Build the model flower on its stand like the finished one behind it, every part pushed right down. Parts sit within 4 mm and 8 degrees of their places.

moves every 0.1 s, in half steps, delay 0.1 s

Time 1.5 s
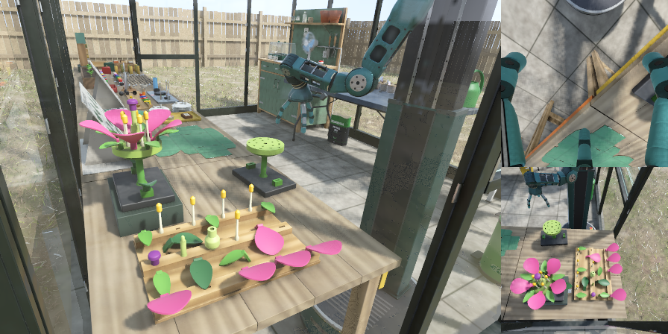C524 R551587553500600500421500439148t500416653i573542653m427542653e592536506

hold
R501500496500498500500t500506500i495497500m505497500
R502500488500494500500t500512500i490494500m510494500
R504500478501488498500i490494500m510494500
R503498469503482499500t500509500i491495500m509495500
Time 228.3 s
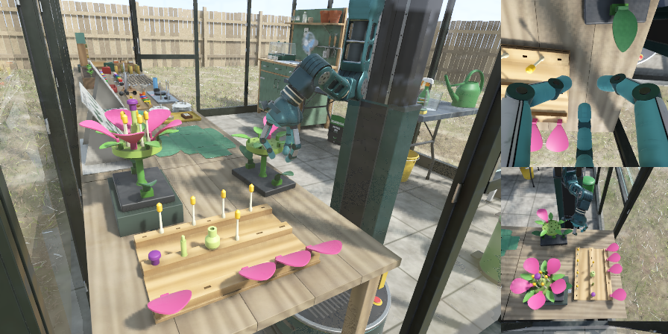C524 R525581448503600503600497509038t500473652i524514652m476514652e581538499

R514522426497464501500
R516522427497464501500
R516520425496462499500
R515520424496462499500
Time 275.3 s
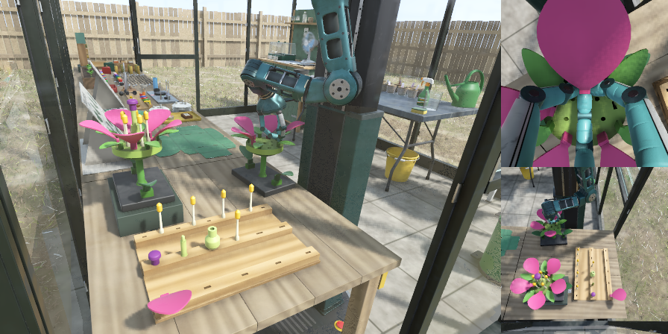C524 R525585499524597499451511414002t500487651i512507650m499501644e561533456

R500512500i479482484m511490490
Rt501519489i480482484m510491491
Ri480481484m510491492
Rt501519489i480481484m509491492
Rt500515492i483487489m507493494
R500504500t500505498i494495497m503498498
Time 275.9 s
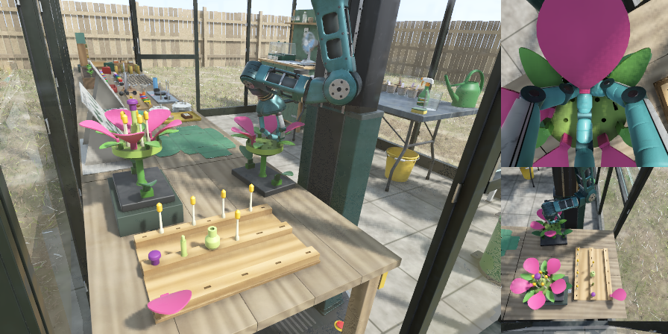C524 R525586499524597499451511414002t500487650i512507650m499500644e561533456

R500500500t500499500i501500500m499500500
Rt500499500m499501500
R500500500499500502500t500498500i501501500m498501500
R498488499500500513500t500498499i501501499m498501500
R498476499502500524500t500498499i502501499m497502500
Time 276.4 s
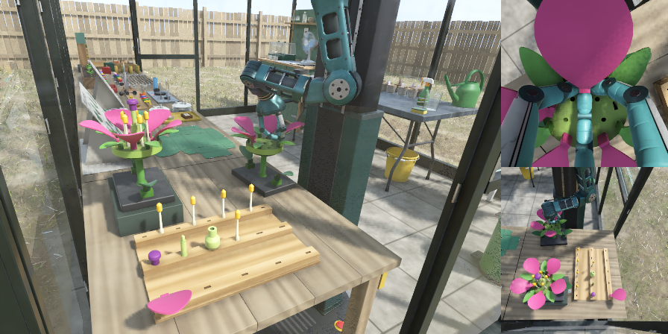C524 R524586499524597498451511414006t500484651i514508651m498501644e561533456

R501468498504500531500
R503468499504502531500m499501500
R503478499501502520500t500499501i501501501m494503504
Rt500497502i502501502m490506506
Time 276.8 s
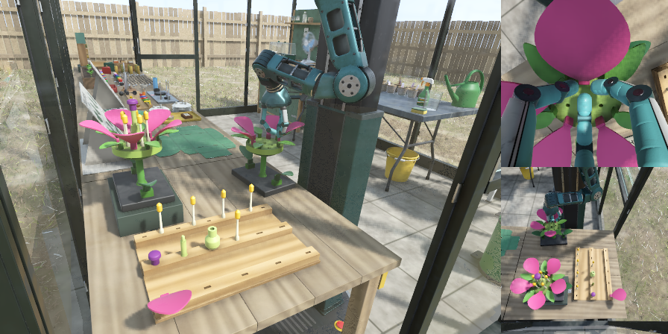C524 R524581499507600500449503414010t500482650i516509650m496503644e567529447

Rt500497502i502501502m489506507
Rt500497501i502501501m491505505
Rm494503503
hold
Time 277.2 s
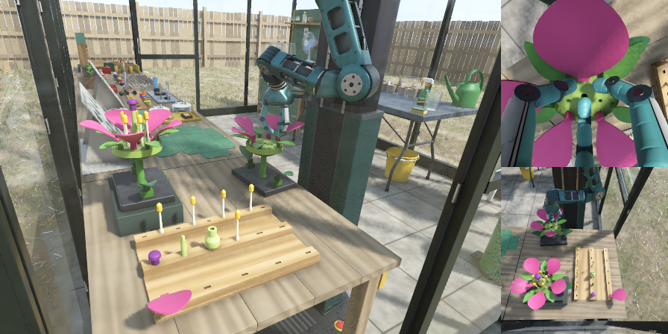C524 R524579499501600500449500414021t500480652i518510652m486508650e567529445

Rt500504500i497498500m503498501
R499502502501500503500m503498500
R501504504m504498500
Rt500504500i496498500m504497500
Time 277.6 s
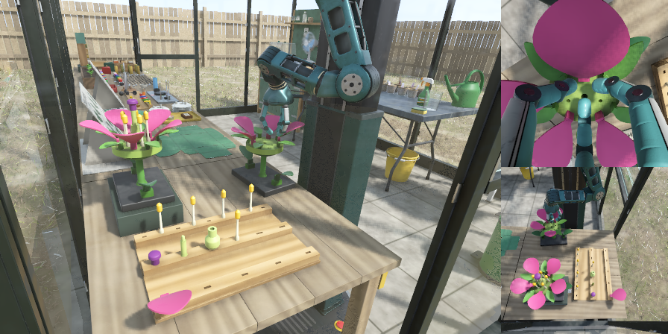C524 R524579499501600500449500414020t500481652i517510652m485509653e567529445

R504502499t500504500m504498500
R507502498t500504500i496498500m504498500
Rt500504500i496498500m504497500
R504502499t500504500i496498500m504498500
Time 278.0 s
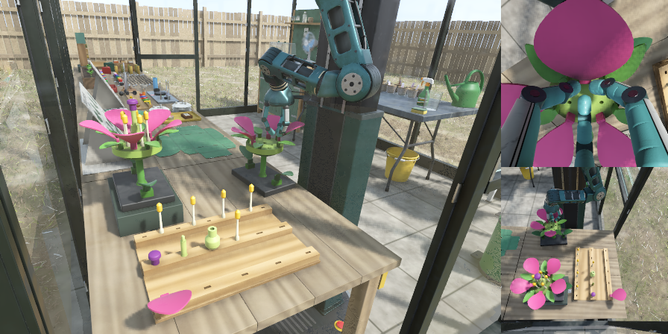C524 R525580499500600500449500414011t500486652i513508652m489507652e567528443

R504506499t500504500i496498500m504497500
R503512499t500504500i496498500m505497500
R500518500t500504501i496498501
R501524498t500503501i497498501
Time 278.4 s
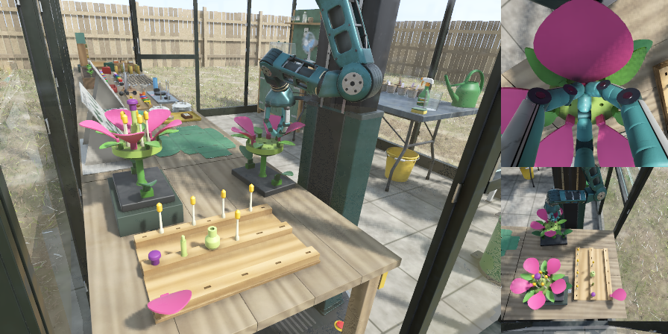C524 R525580499500600500449500414001t500491652i508505652m493504653e567528442

R503528499t500504500i497498501
R503530499t500507496i492495495m512493493
R503528499t500520487i476486481m528484478
Rt500531477i464479464m540477460
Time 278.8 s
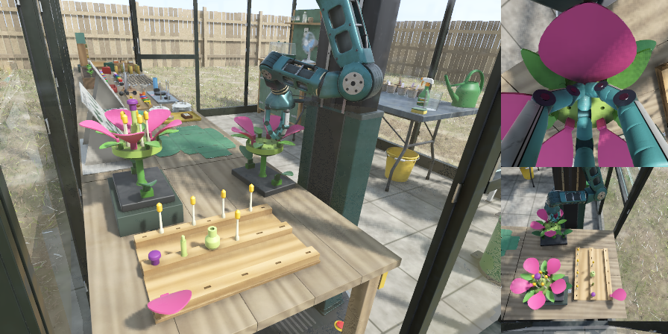C524 R525583499500600501449501414000t500494653i507504652m493504654e568527442

R501522496t500533474i461478459m542476454
hold
hold
R499496497t500528479i466480466m537479461
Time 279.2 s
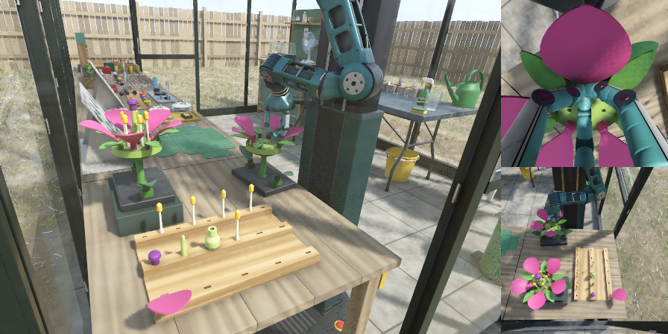C524 R525584499500600501449501414000t500495651i505503651m495503653e568527443

R494474500t500510491i484491485m518489482
R483456505499500502500t500487500i508505499m492505497
R471448504500504506500t500479502i518510502m482511500
R447446511502510513500t500480503
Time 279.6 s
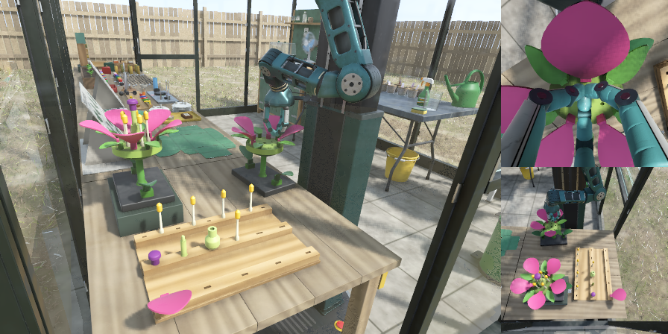C524 R524579499500600500449500414000t500493650i506504649m494504651e567528444

R425448520501516520500
R410456525504518525500
R406464524504518529500
R414474515501518532500
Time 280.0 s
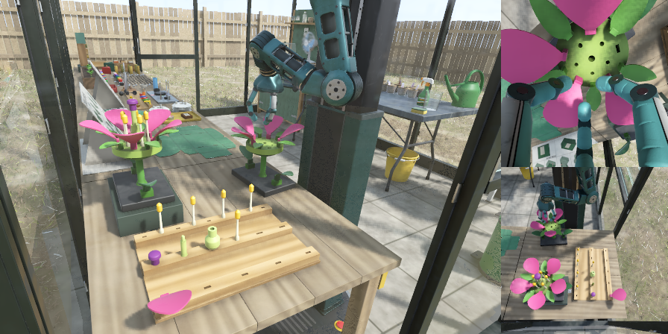C524 R512569502489599502442495419035t500473653i522513653m478513653e558534454

R426484505499520533500
R437490492499520533500
R442492483496520535500
R446494478492522533500
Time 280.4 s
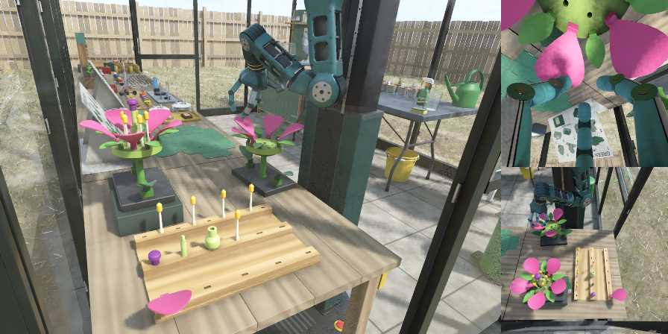C524 R494564505467594506434482427037t500473653i523513653m476514653e552536459

R450494473491522531500
R455494467489524530500
R456494463487524529500
R459494462486524527500
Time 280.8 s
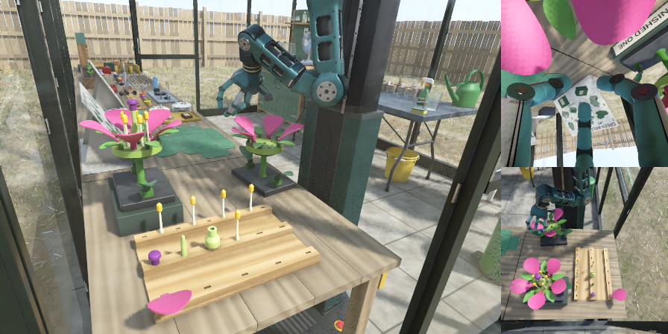C524 R482563500448585508430462440037t500473653i523513653m476514653e555536460

R461492460484524526500
R462488459482526525500
R460486458482526525500
R463484457483526524500
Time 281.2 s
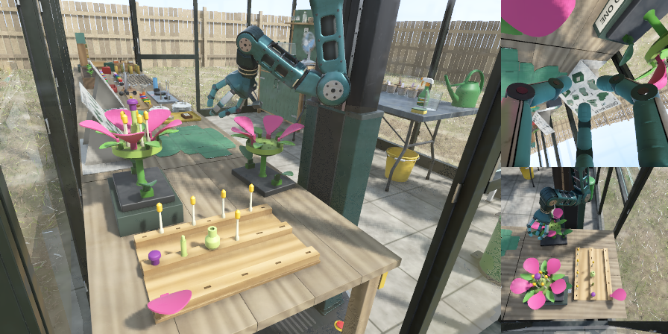C524 R472560490432573511430441461037t500473653i523513653m476514653e557535464

R465484455481526523500
R466480452481526523500
R466478452481526523500
R468476452482526521500
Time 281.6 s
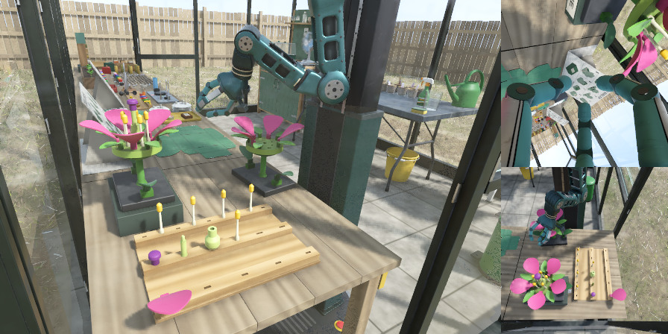C524 R464556480424562517435426483037t500473653i523513653m476514653e556536469

R471474451480526520500
R472472449478526520500
R474470448478528520500
R475472446478528520500
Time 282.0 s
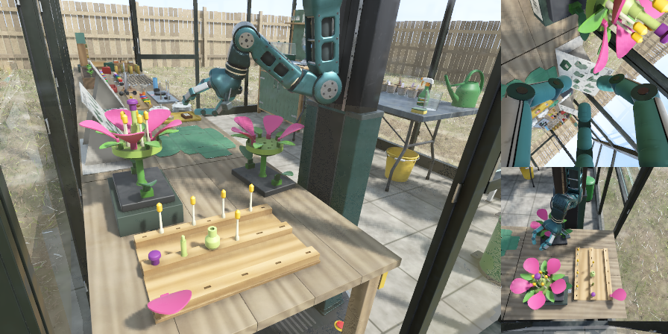C524 R458551470419553524446416506037t500473653i523513653m476514653e551537473

R476472442479528518500
R477476441477528515500
R478480437476526513500
R480486431475528510500
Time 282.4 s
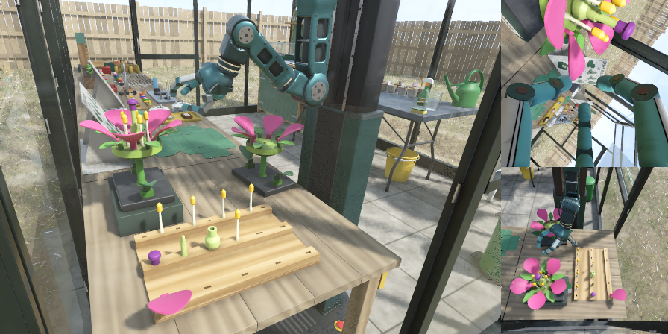C524 R453545458418547533461413529037t500473653i523513653m476514653e541538471

R482494426474528508500
R486502422473528503500
R488510421473528499500
R491522418474528497500
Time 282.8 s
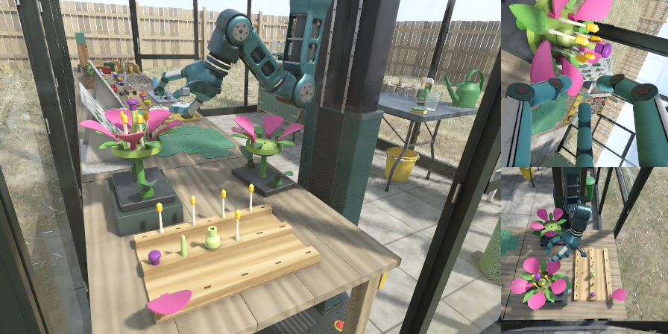C524 R449543443423550541474418551037t500473653i523513653m476514653e530538464

R495532415474528495500
R499536415474528490500
R502534418472528488500
R503534420472526488500
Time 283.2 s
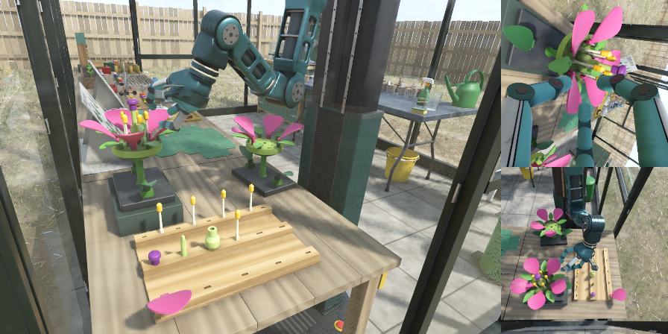C524 R448549425435561545484431570037t500473653i523513653m476514653e521536453

R507534422472524488500
R508532424473524486500
R510530425473524486500
R509530427473526486500
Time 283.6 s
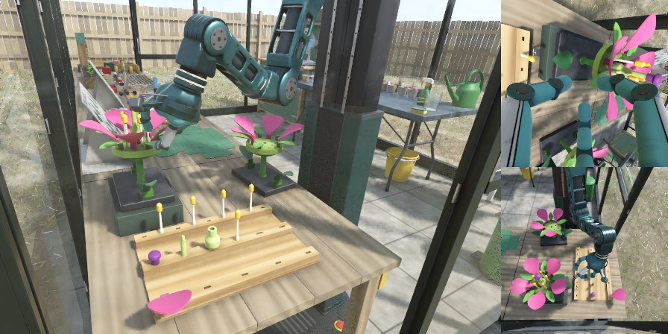C524 R450557408450575544493446584037t500473653i523513653m476514653e516532444

R511532428471526485500
R513532428471524485500
R513530428473524486500
R513530428473524486500
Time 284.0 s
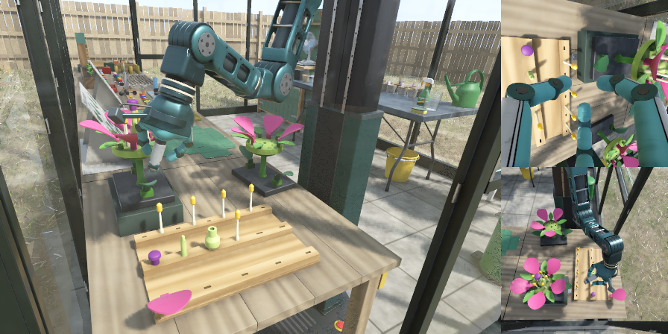C524 R453564392467587536505464593037t500473653i523513653m476514653e512529438

R513530428471524485500
R514530426471524485500
R514530426473524486500
R515530429473526486500
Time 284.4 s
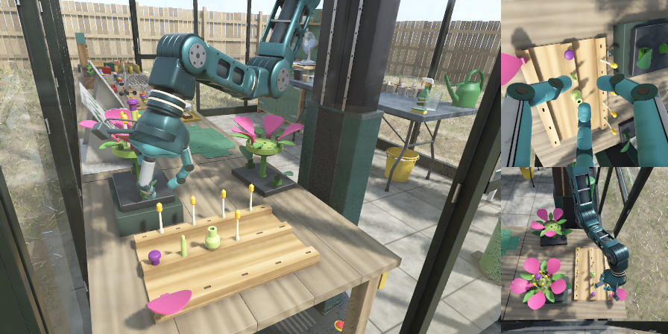C524 R457571376482596523520481596037t500473653i523513653m476514653e509526432

R515530429473526486500
R514528433475524487500
R511524440476520489500
R507514464485512495500
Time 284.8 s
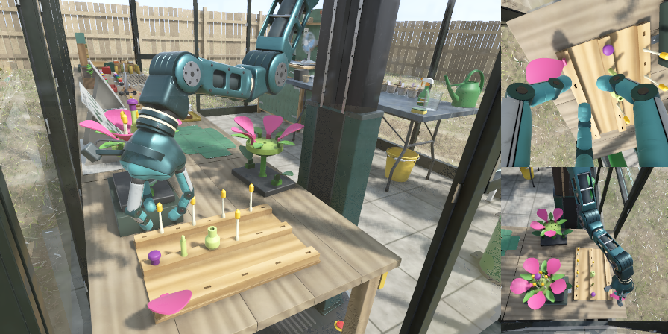C524 R460577361495600507536495593037t500473653i523513653m476514653e507522427

hold
hold
R501500503
hold
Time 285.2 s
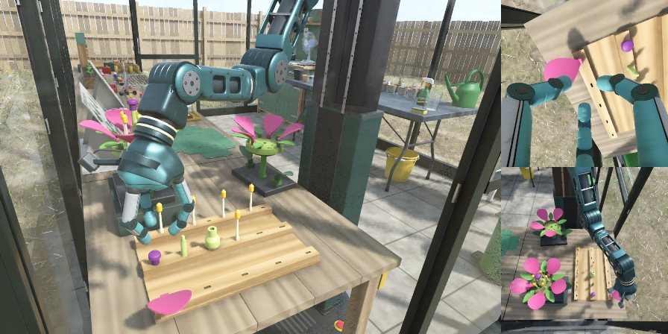C524 R461579356498600501541500591037t500473653i523513653m476514653e507522426

hold
R500506500
R500518500e500516500
R499534502e498534499
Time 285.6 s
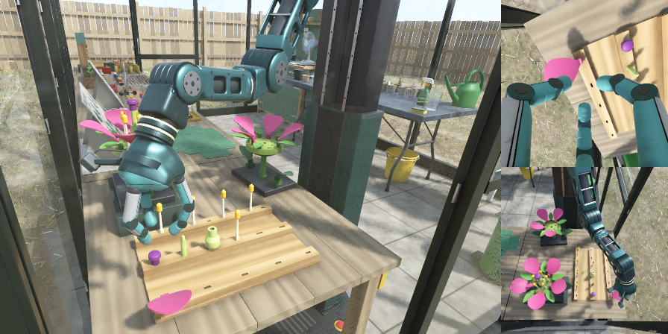C524 R462579356498600501541500591037t500473653i523513653m476514653e507522426

R499546502e500544500
R498550499e498542499
R498548499e498542499
R500544500e500542500
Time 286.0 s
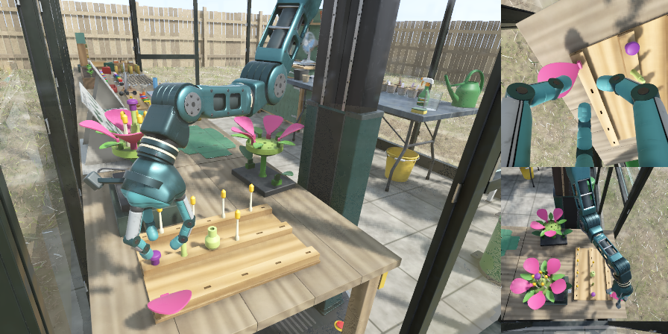C524 R462587356498600501541500591037t500473653i523513653m476514653e507529426

R500538500e500542500
R502526501e500540500
Re500524500
R500500500
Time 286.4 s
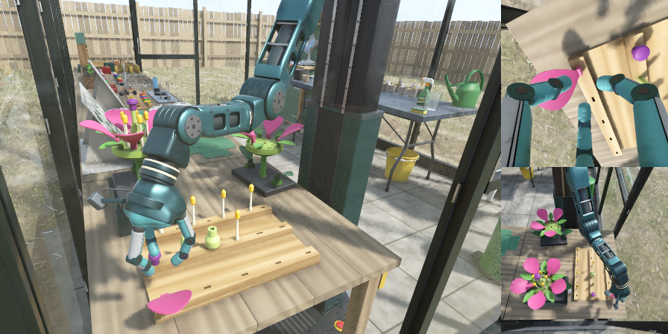C524 R461597356498600501541500591037t500473653i523513653m476514653e507538426

hold
hold
hold
R500526500499502497500
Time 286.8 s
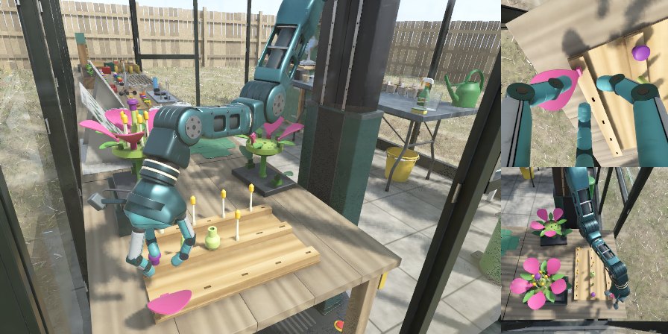C524 R461596356498600501541500591037t500473653i523513653m476514653e507539426

R499552502
R499566504499504497500
R497566501
R500558500
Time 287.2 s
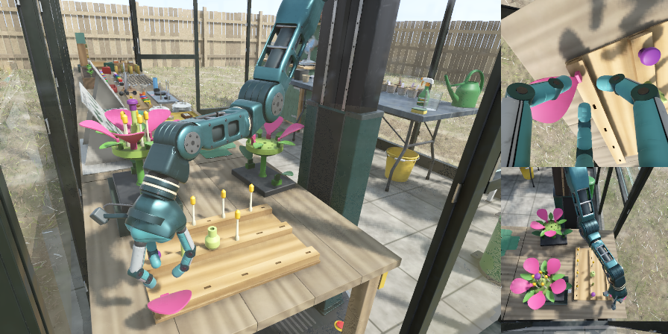C524 R461605357500600500542500591037t500473653i523513653m476514653e506539426

R501544498
R504532495
R505522491
R503510492
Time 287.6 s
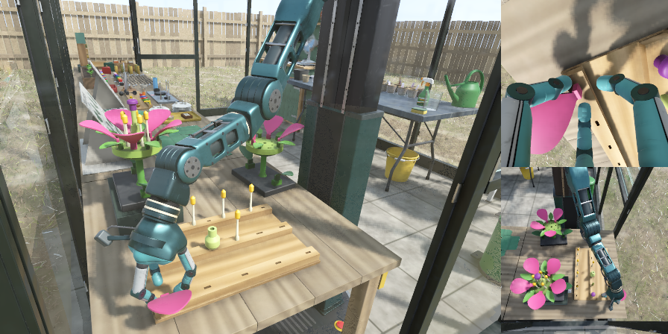C524 R461615356500600500543500590037t500473653i523513653m476514653e504536423

hold
hold
Rt500503500i497498500m503498500
Rt500509500i492495500m508495500
Rt500510500m509495500
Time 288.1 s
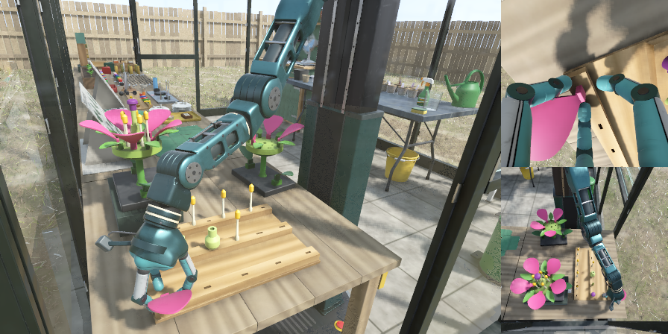C524 R462617355500600500543500590037t500473653i523513653m477513653e504535422

Rt500505498i493496497m507496497
Rt500510495i487492493m513492493
Rt500514493i483490490m517490490
R500498500t500508498i491495497m510494496
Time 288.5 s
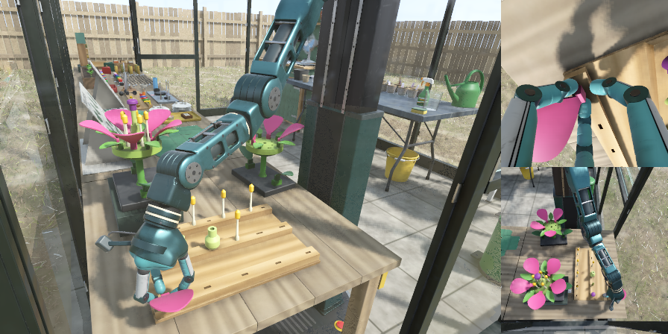C524 R462617355500600500543500590017t500482651i513507650m485509651e504535422

R500490500i498499500
R500482500t500506498i500500501m511494495
R500470500t500508496i497499498m513493493
R499458502
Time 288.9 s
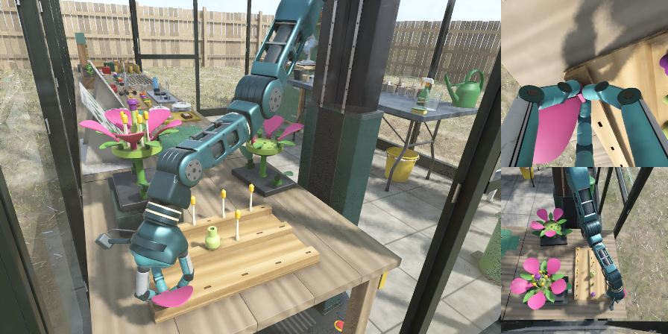C524 R462615355500600500543500590008t500485651i505503648m486508652e505536423

R499442508t500509496i495497497m514492492
R503436522499500497500t500511495i494497497m515491491
R509444550t500512494i493496496m517490490
R514460578497500497500
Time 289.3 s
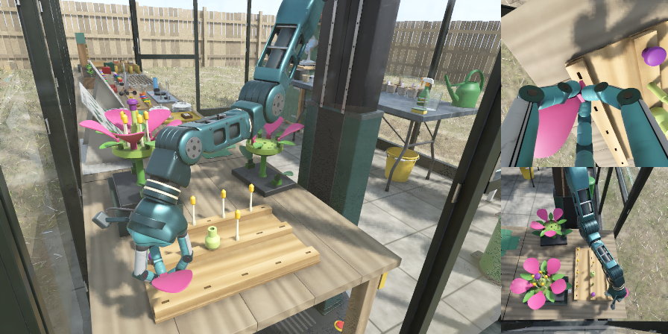C524 R462604357500600499543501590006t500485651i504502647m487507651e507540428

R518470596497500497500m516491490
R522476604497500497500
R523482606497502497500
R523486608499504497500
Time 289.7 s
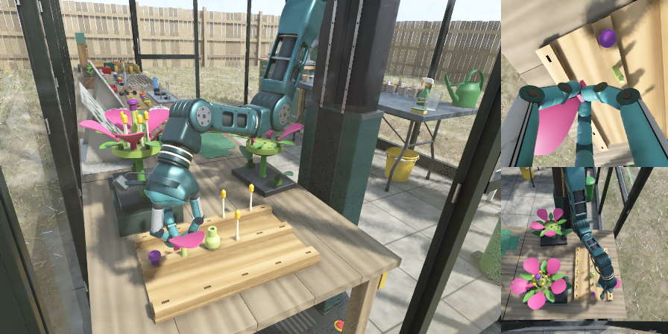C524 R466596376502600496543502590005t500485651i504502647m488507651e514549443

R524488609499506497500
R525488607497506497500
R523490602497506497500
R520492590499506497500
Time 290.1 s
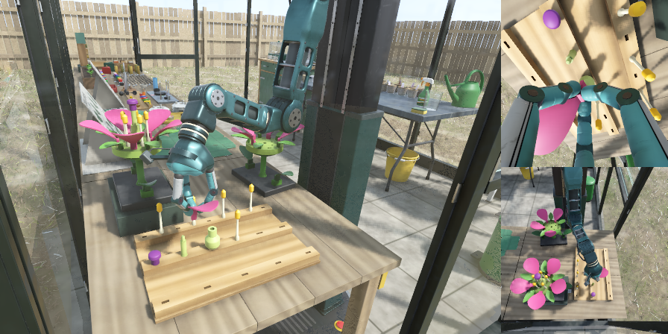C524 R471593398503600494546504589005t500485651i504502647m488507651e525555459

R513496553
R504498518
Rt500509496i496498498m512492493
Rt500507497i499500500m509494495
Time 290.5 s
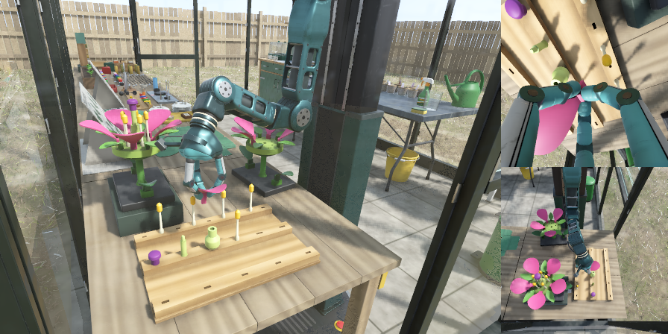C524 R473592411504600493549505587005t500485651i504502647m488507651e532556466

Ri499500499m509493494
Rm509493495
R502496501i498499498m509493494
R500484500e502484501
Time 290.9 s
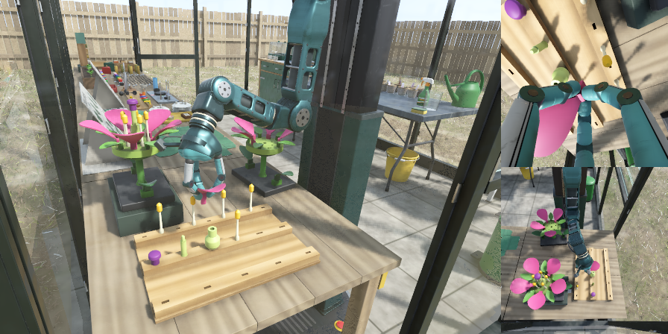C524 R473592411504600493549504587006t500485651i505503647m488507651e531556466

R501466498m509493494e500466500
R498452499i498499499m509493495e500456500
R500446500e498456499
R500448500e498456499
